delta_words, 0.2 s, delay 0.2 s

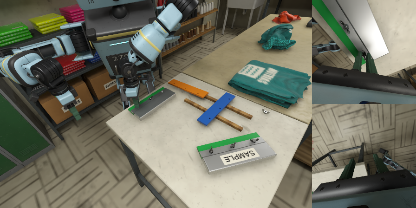R -395 444 475, 0 100 -1, -68 0 73, 55. L -151 522 590, 0 100 -1, -3 -1 -100, 13. Base. Camera 566, -7 67 74, 99 11 0

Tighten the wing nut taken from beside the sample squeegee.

R right 0 L right 0 tipaway 0 close 12 B500500500
